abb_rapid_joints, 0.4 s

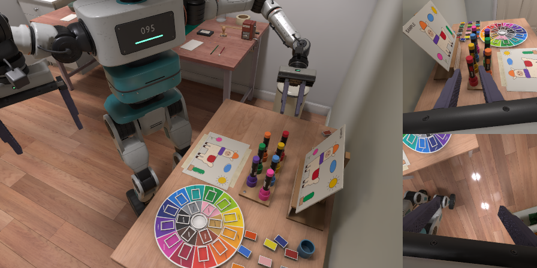R joints -2 114 22 115 -60 96 -149, 336 -381 337, 0 0 -100, 0 -100 0, 128. L joints 80 84 -99 95 -27 38 -84, 517 327 177, 52 -69 -50, -80 -60 0, 38. Torso joints 377. Base. Camera 912 -332 759, -59 41 -70, 59 81 -2
T_ROB_R: MoveAbsJ [-2.0,114.1,21.7,114.7,-60.0,96.1,-148.5], vmax, fine, tool0;
T_ROB_R: g_MoveTo 128.0;
T_ROB_L: MoveAbsJ [79.7,83.5,-99.4,95.3,-27.3,38.4,-83.7], vmax, fine, tool0;
T_ROB_L: g_MoveTo 38.3;
Set_torso [376.8];
Set_base [0.0,0.0,0.0];

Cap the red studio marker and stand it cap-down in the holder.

Stop;
